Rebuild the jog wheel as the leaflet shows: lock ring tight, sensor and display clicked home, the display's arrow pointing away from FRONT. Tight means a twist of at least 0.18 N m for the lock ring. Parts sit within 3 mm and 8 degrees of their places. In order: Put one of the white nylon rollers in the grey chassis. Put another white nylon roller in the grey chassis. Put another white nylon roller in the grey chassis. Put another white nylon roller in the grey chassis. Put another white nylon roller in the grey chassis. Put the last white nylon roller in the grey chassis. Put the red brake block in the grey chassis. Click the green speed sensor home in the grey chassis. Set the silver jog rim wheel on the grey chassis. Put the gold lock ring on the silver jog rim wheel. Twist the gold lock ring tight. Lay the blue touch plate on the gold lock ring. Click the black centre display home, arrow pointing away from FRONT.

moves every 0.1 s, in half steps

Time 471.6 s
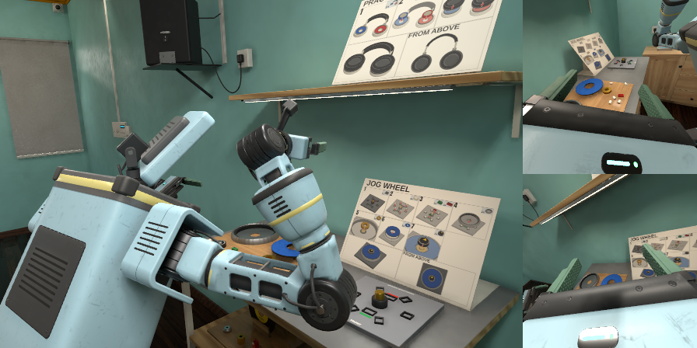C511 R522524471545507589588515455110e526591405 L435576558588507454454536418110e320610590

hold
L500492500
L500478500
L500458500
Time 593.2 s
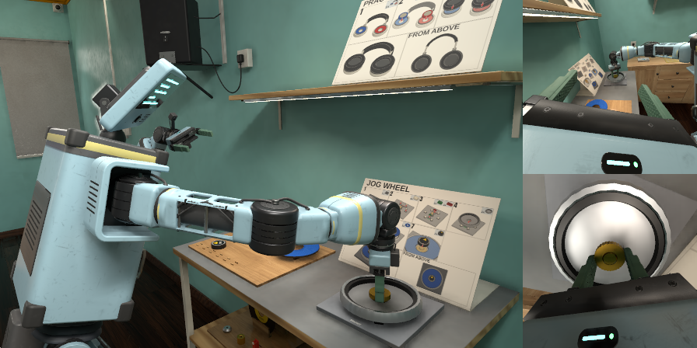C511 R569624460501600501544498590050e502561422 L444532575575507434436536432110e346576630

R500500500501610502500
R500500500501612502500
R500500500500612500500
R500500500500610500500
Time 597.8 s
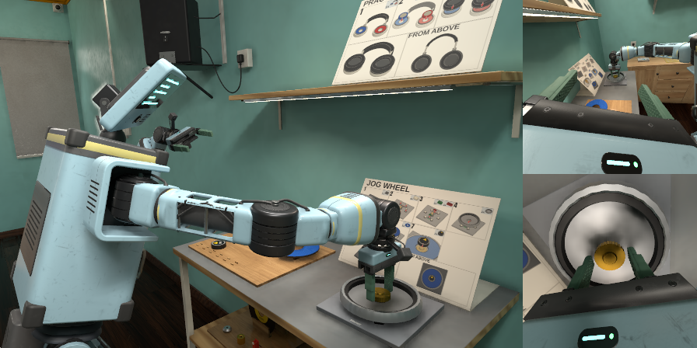C511 R569624460501600501423502436061e502561422 L444532575575507434436536432110e346576630

R500500500499388498500
R500502500499390498500
R502498499500390500500
R500500500500390500500
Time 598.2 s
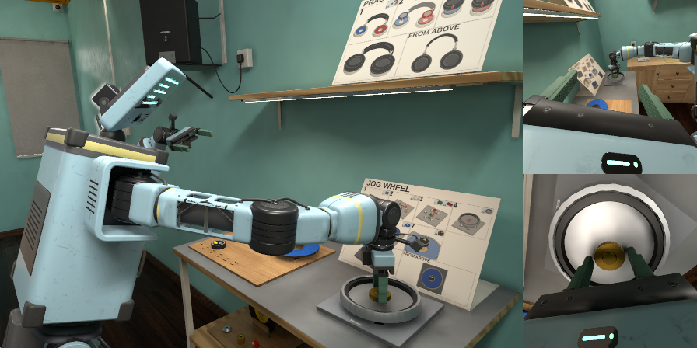C511 R569624460501600501495501400061e502561422 L444532575575507434436536432110e346576630

R500500500499388498500
R500500500499388498500
R500498500500388500500
R500500500500390500500
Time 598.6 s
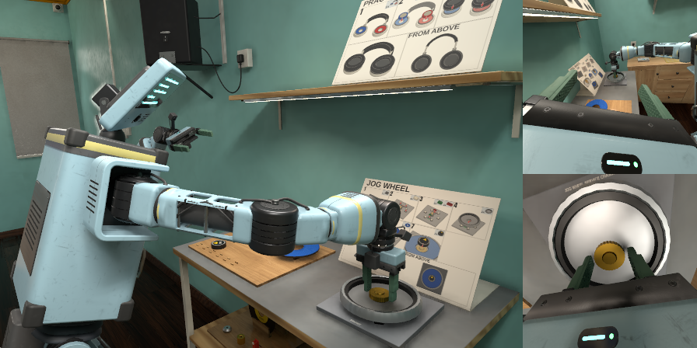C511 R569624460501600501570500429061e502561422 L444532575575507434436536432110e346576630

R500500500499390498500
R500500500499388498500
R500500500500388500500
R500500500500390500500e503492501
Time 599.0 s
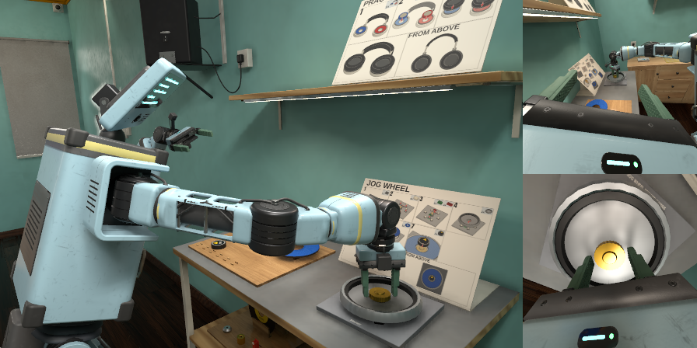C511 R569624460501600501600499502061e502561422 L444532575575507434436536432110e346576630

R500500500500390500500
R502498499499388498500
R500500500499388498500
R500500500500390500500
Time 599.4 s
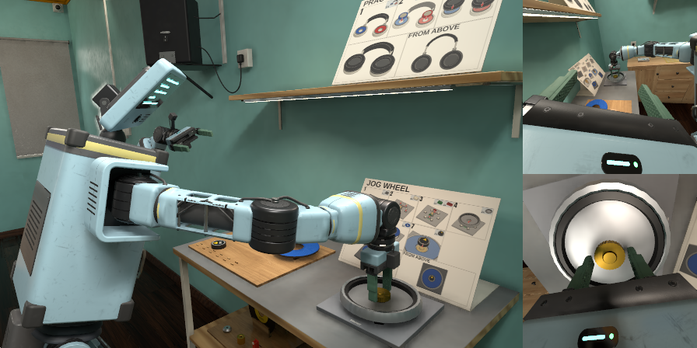C511 R569624460502600501566498575061e502560422 L444532575575507434436536432110e346576630

R500500500500388500500
R500500500499388498500
R500500500499390498500
R500502500500414500494
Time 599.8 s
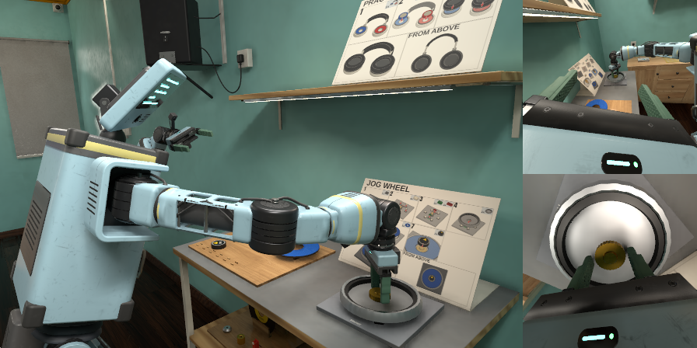C511 R569624460501600502490498599061e502561422 L444532575575507434436536432110e346576630

R500504500500458500500
hold
hold
R500500500498500501489
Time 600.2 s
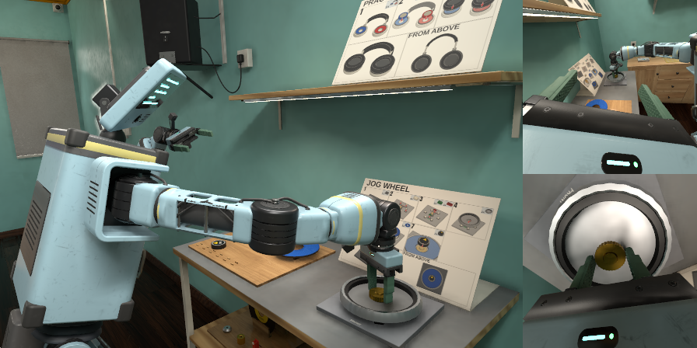C511 R569624460501600502471499596055e502561422 L444532575575507434436536432110e346576630

hold
hold
hold
R500500500500508500493
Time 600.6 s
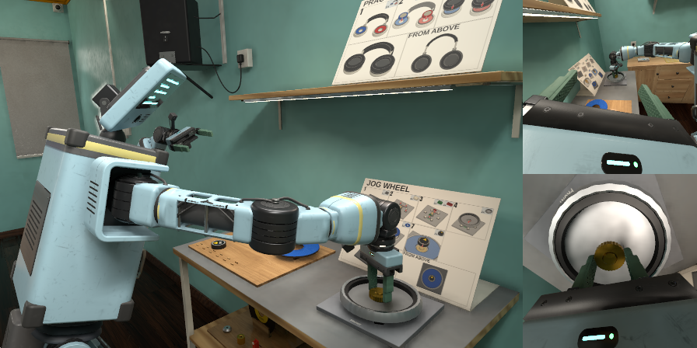C511 R569624460501600502472499596050e502561422 L444532575575507434436536432110e346576630

R500500500500546500504
R500500500500588500500
R500500500500606500500
R500500500500610500500e500494500
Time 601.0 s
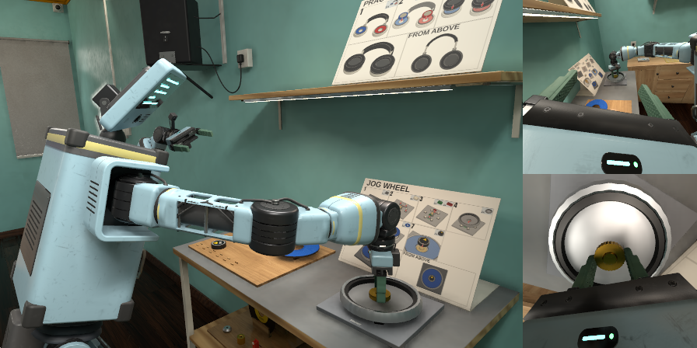C511 R569624460501600501533498594050e502561422 L444532575575507434436536432110e346576630

R500500500501612502500
R500500500501612502500
R500500500500612500500
R500500500500612500500
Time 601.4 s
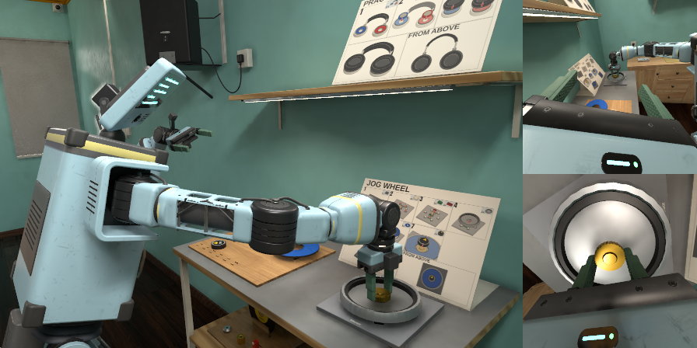C511 R569624460501600501592498539050e502561422 L444532575575507434436536432110e346576630

R500500500501612502500
R500500500501610502500
R500500500501610502500
R500500500501610502500
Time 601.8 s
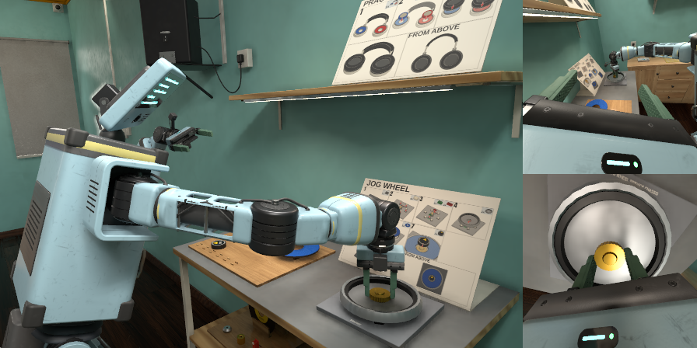C511 R569624460501600501592499460050e502561422 L444532575575507434436536432110e346576630

R500500500503612501500e502494499
R500500500503612501500
R500500500501612502500
R502498499501610502500
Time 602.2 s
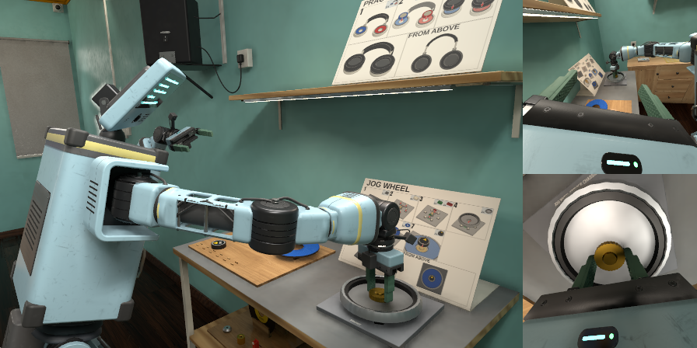C511 R569625460501600501533500406050e502561422 L444532575575507434436536432110e346576630

R502498499503612501500
R502498499503612501500
R502498499503612501500
R502498499502610499500
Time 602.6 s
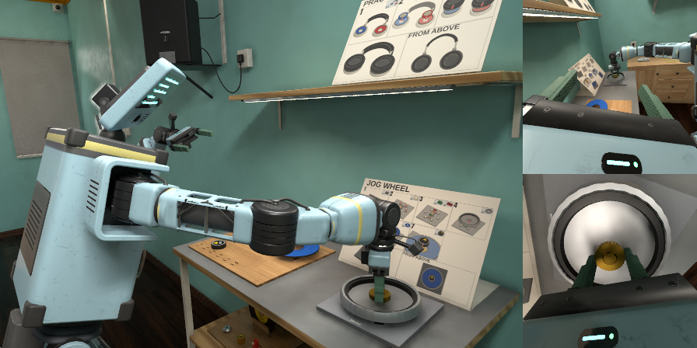C511 R569625460501600501453501412050e502561423 L444532575575507434436536432110e346576630

R502498499502612499500
R502498499502612499500
R502498499502612499500e501494497
R502498499502612499500
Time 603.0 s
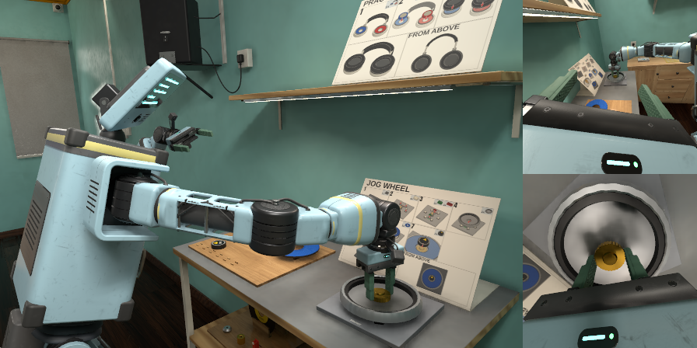C511 R569625460501600501403501475050e502561423 L444532575575507434436536432110e346576630

R502498499502612499500
R502498499500610500500
R502498499500610500500
R500498500502604499500
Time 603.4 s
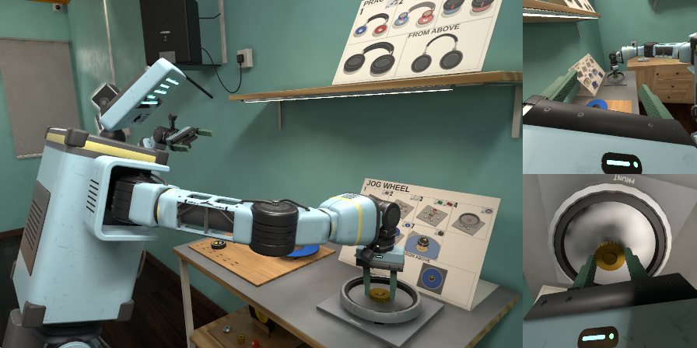C511 R569625460501600501415500553050e502562423 L444532575575507434436536432110e346576630

R500498500502566499500
R500498500500526500500
hold
hold
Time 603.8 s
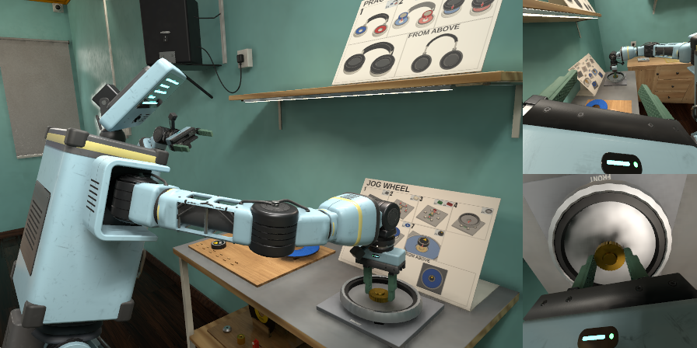C511 R569625460501600501427500569050e502562422 L444532575575507434436536432110e346576630

R500498500500498500511
hold
hold
R499500498
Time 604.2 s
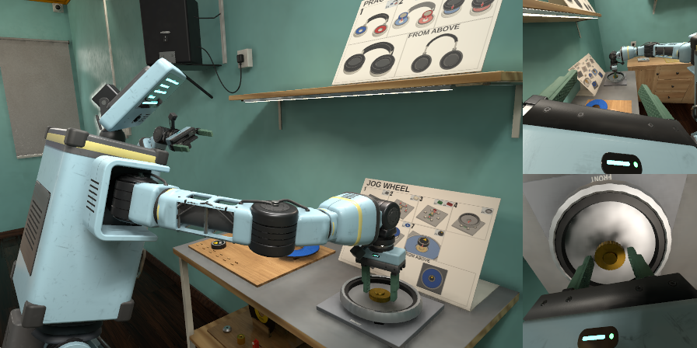C511 R569624460501600501427500568061e502562422 L444532575575507434436536432110e346576630

R500500500500494500500
R500500500500456500500
R500500500500414500500
R500502500500392500500
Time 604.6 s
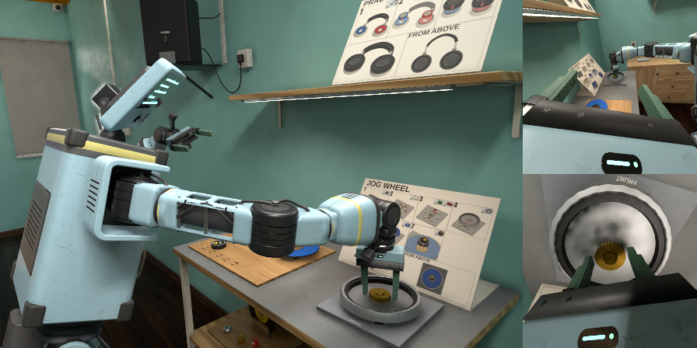C511 R569624460501600502405501532061e502562422 L444532575575507434436536432110e346576630

R500500500500390500500
R500500500499390498500
R500500500499388498500
R500500500499388498500e502492499
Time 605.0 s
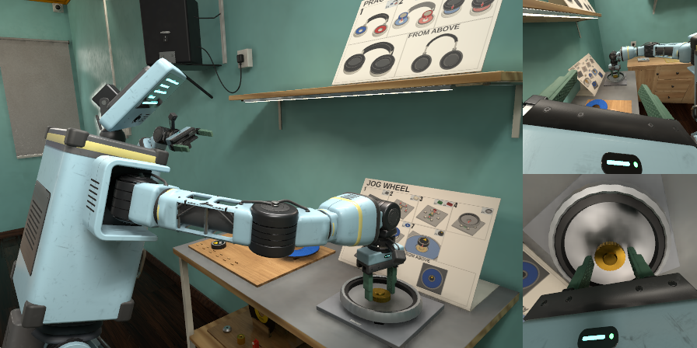C511 R569624460501600502412502452061e502562422 L444532575575507434436536432110e346576630

R500500500499390498500
R500500500499390498500
R500500500500390500500
R500500500500390500500
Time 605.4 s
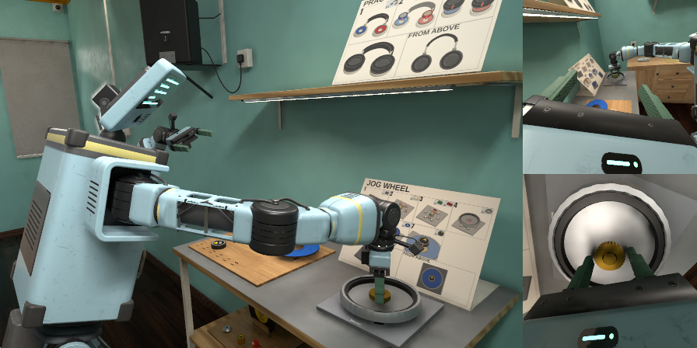C511 R569624460501600502475502403061e502561422 L444532575575507434436536432110e346576630

R500500500499388498500
R500500500499388498500
R500500500499390498500
R500500500499388498500
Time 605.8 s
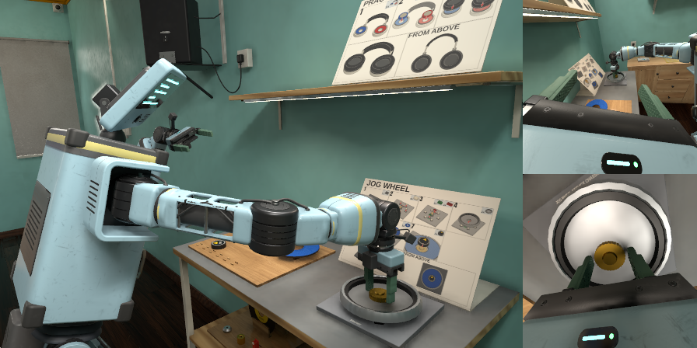C511 R569625460501600501554500416061e502561422 L444532575575507434436536432110e346576630

R502500499499390498500
R500498500500388500500
R500500500500388500500
R500500500499388498500e503492501
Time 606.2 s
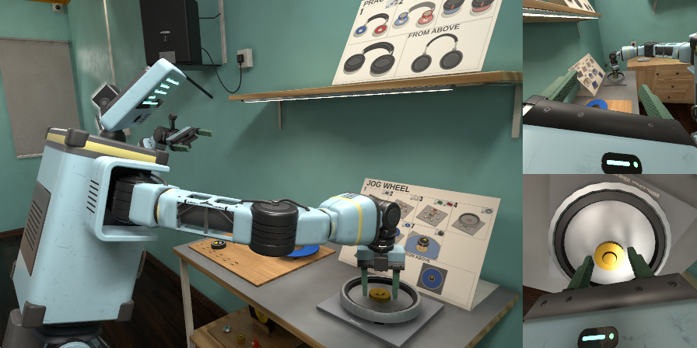C511 R569625460501600502598499482061e502562422 L444532575575507434436536432110e346576630

R500500500499390498500
R500498500500388500500
R500502500498390501500
R500500500499388498500
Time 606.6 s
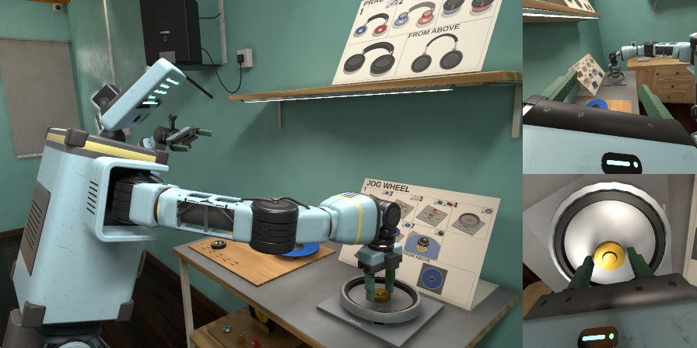C511 R570624460501600501580498560061e502561422 L444532575575507434436536432110e346576630

R500500500499388498500
R500500500500390500500
R500500500500388500500
R500500500499388498500
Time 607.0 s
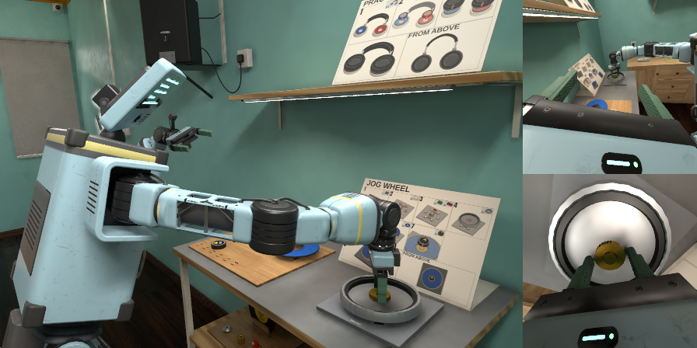C511 R569624460501600502510498599061e502561422 L444532575575507434436536432110e346576630

R500500500499396498500
R500500500500434500500
hold
hold
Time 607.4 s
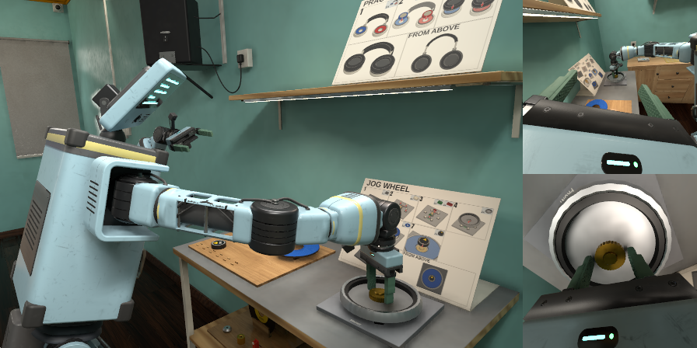C511 R569624460501600502471498596061e502561422 L444532575575507434436536432110e346576630

R500500500500500500494
hold
R500502500
hold
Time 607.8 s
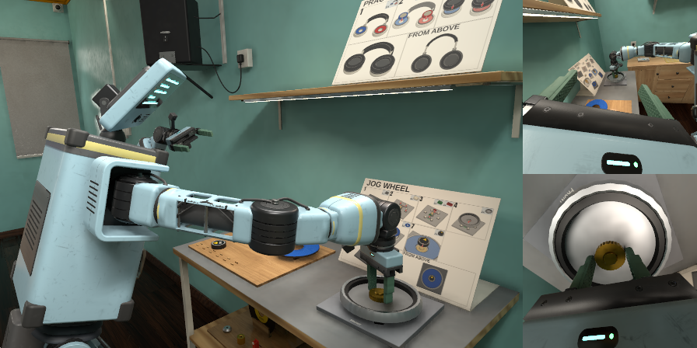C511 R569625460501600502471498596055e502561422 L444532575575507434436536432110e346576630

hold
R500500500500500500460
R500500500500500500460
R500500500498500501490
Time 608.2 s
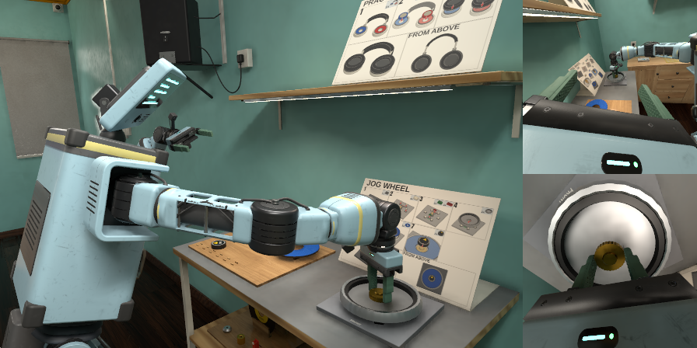C511 R569625460501600502471498596049e502561422 L444532575575507434436536432110e346576630

R500500500497500499490
R500500500499508498490
R500500500500544500500
R500500500500582500500
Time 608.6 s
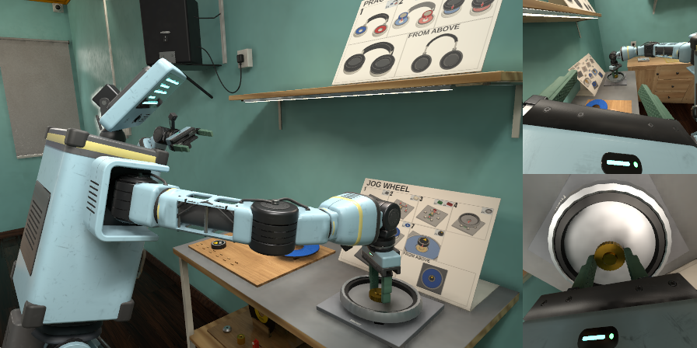C511 R569625460501600502492498600049e502561422 L444532575575507434436536432110e346576630

R500500500500600500500e499494498
R500500500501604502500
R500500500501606502500
R500500500501606502500
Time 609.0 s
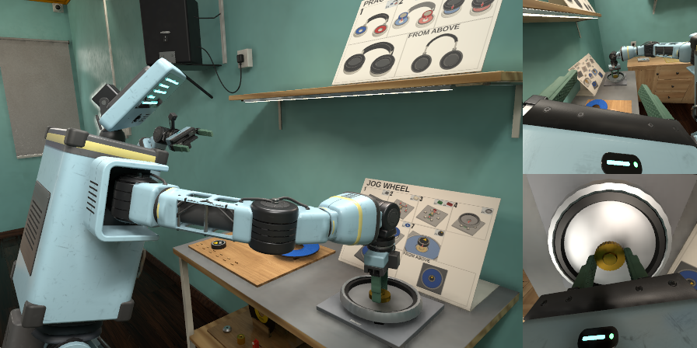C511 R569625460501600501564498577049e502561422 L444532575575507434436536432110e346576630

R500500500501606502500
R500500500501604502500
R500500500501604502500
R500498500501606502500
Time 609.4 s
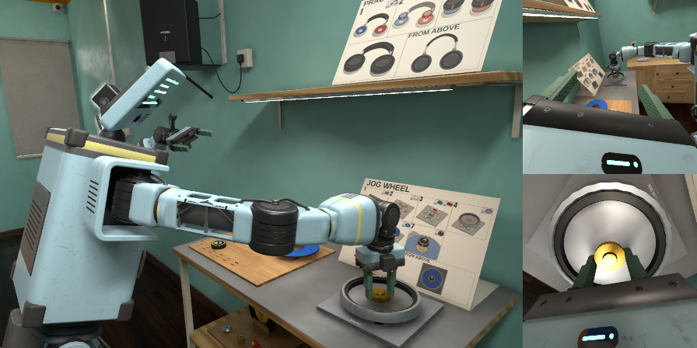C511 R569625460501600501599498510049e502561422 L444532575575507434436536432110e346576630

R500498500501606502500
R500498500503604501500e502494499
R500498500503604501500
R500498500503606501500
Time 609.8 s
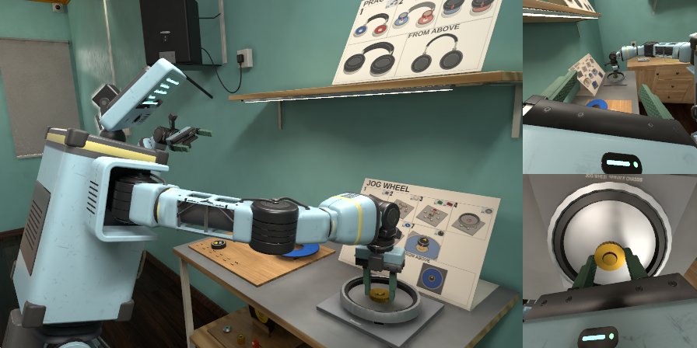C511 R569625460501600501578499437049e502561422 L444532575575507434436536432110e346576630

R500498500503606501500
R500498500503606501500
R500498500503606501500
R500498500503604501500
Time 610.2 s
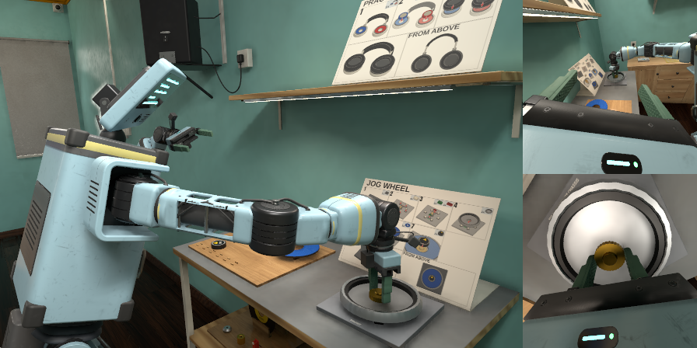C511 R569625460501600500511500401049e502561422 L444532575575507434436536432110e346576630

R500498500503604501500
R500498500503606501500
R500498500504606500500
R500498500504598500500e500494496
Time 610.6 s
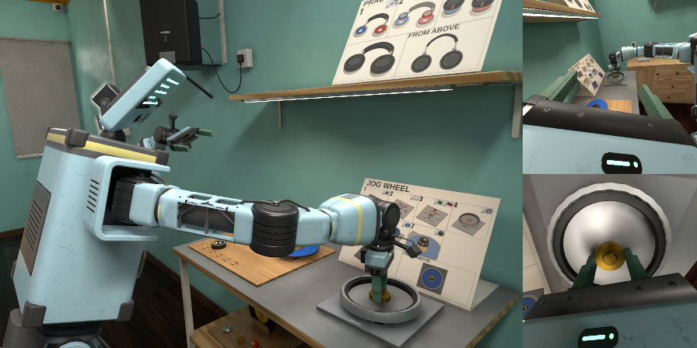C511 R569625460501600500439501421049e502562423 L444532575575507434436536432110e346576630

R500498500502564499500
R500498500502524499500
R500498500502508499500
hold
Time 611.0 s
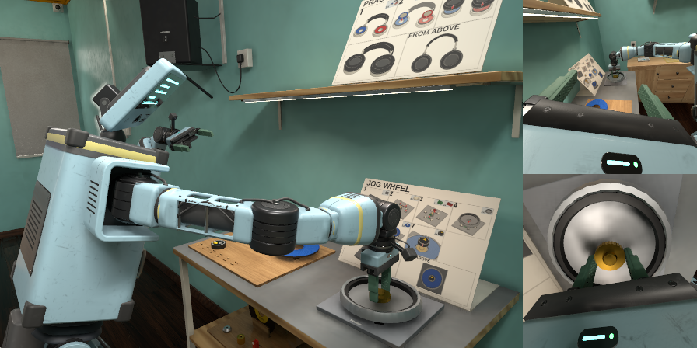C511 R569625460501600501427501432050e502561423 L444532575575507434436536432110e346576630

R500498500500506500514
hold
hold
hold
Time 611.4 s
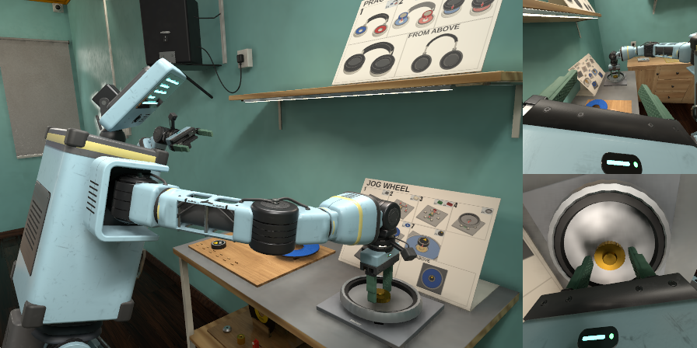C511 R569624460501600501425501433064e502561423 L444532575575507434436536432110e346576630

R500500500
R500494500
R500488500
R500476500
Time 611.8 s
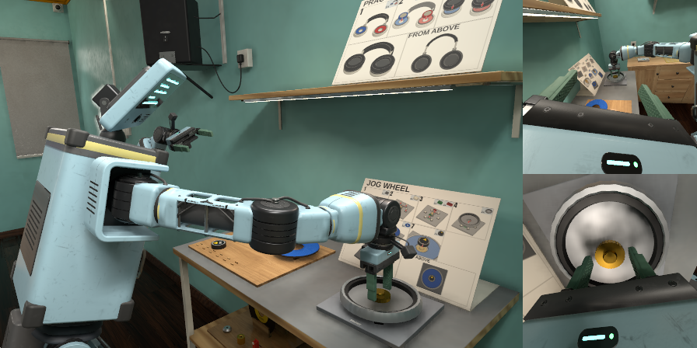C511 R569623460501600501425501434064e502561422 L444532575575507434436536432110e346576630

R498468501500498500500
R493464511499492498500
R486468524495484496500
R477474544494476494500
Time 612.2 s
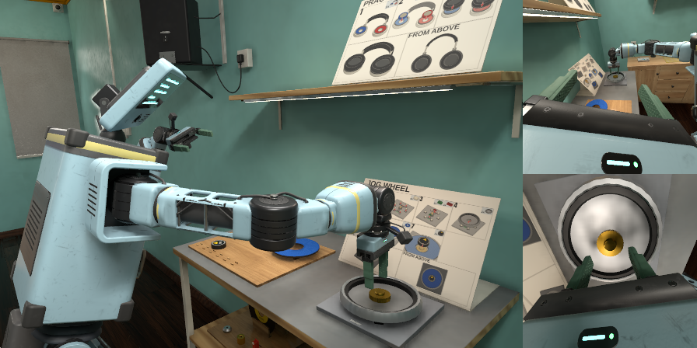C511 R567616463503600499431501428064e502558421 L444532575575507434436536432110e346576630

R470478559493470492507
R464482569492466491500
R461486576491466489500
R459490577491466489500
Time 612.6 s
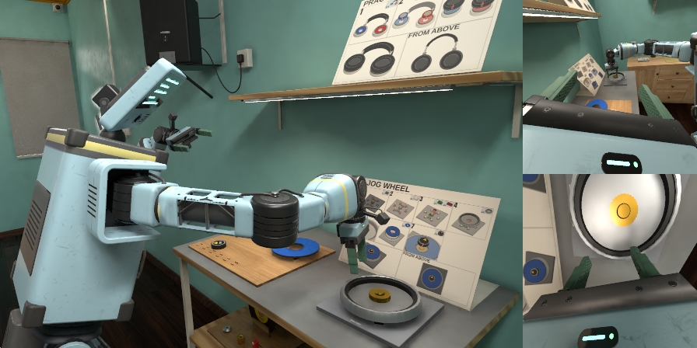C511 R559612479511599495451501413071e503558423 L444532575575507434436536432110e346576630

R461492576494466490500
R461492576496466489500
R460494579496466489500
R462496578497466488500e510496533
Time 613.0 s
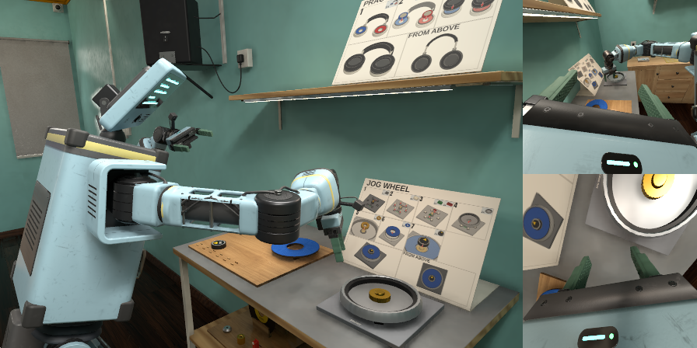C511 R551611495521598495474500403071e504558429 L444532575575507434436536432110e346576630

R463498579497466488500
R460498579497466488500
R459500581499466487500
R461502580501466486500
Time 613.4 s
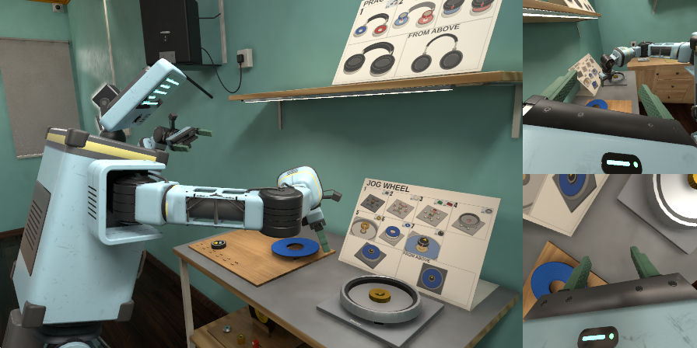C511 R543611513531595500500500400071e506558437 L444532575575507434436536432110e346576631

R461504580501466486500
R458504580502466487500
R459504581503466489500e503502545
R459506581503466489500e501502546
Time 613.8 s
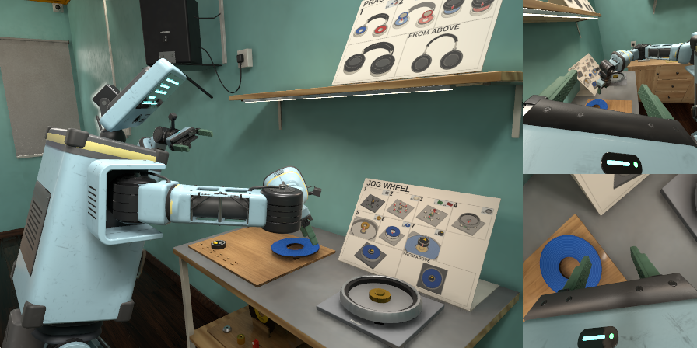C511 R534612530539592510525500403071e507559447 L444532575575507434436536432110e346576630

R459508581504466486500e499504547
R458512580505466488500
R458512582506464487500
R459512581507464489500
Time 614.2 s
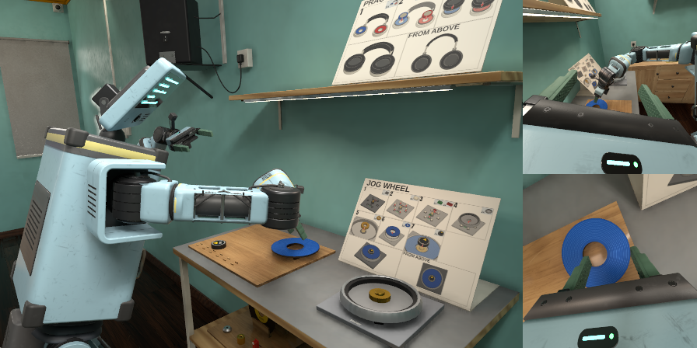C511 R526614548543587524549500413071e507561457 L444532575575507434436536432110e346576630

R457516581507466489500
R459518577508468491500
R461522573508468491500
R470522556508474493500e493510532
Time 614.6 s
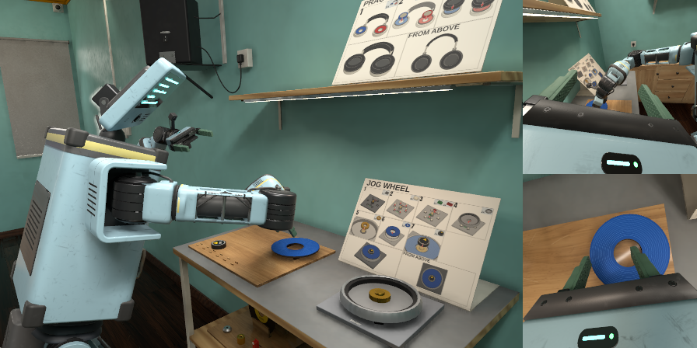C511 R517618564542582538568499427071e505565466 L444532575575507434436536432110e346576630

R478520538504482495500
R489512520
R495508507502498499500
R501504502
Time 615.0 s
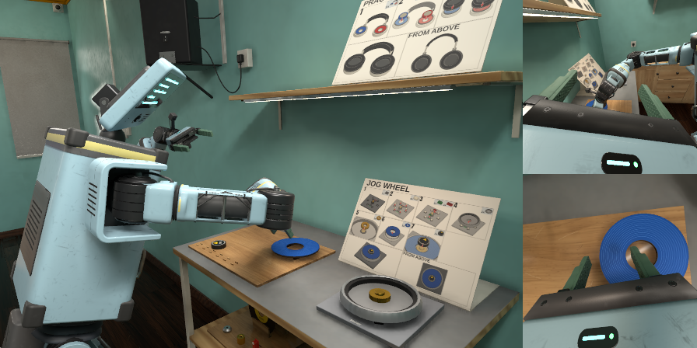C511 R515621568541581542572499431071e504566470 L444532575575507434436536432110e346576630

R502502499
hold
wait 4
R500502500
hold
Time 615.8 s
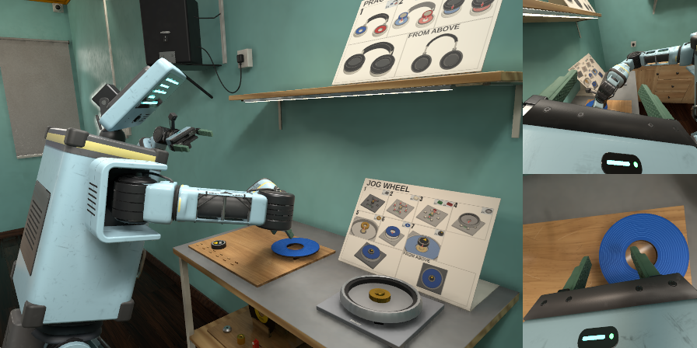C511 R515621567541581542572500431071e504567469 L444532575575507434436536432110e346576630

hold
hold
R500508500
R500516500501500502500
R502526499
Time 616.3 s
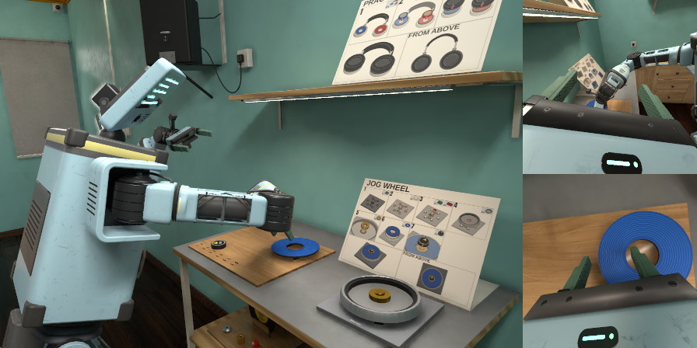C511 R515623568540581542572500431071e504568469 L444532575575507434436536432110e346576630

R502528499
R500524500
R500516500
hold
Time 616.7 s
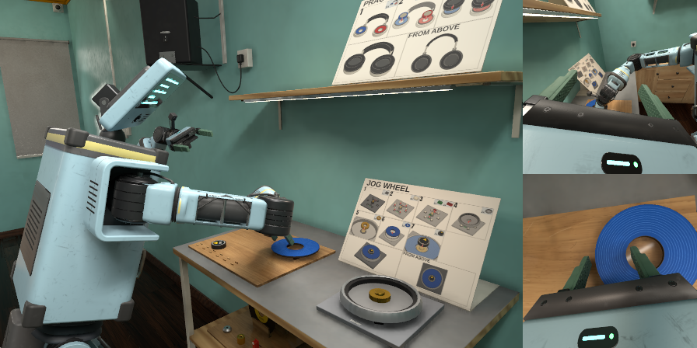C511 R516628567540581542572500431071e504570469 L444532575575507434436536432110e346576630

hold
hold
R500500500500500500478
hold
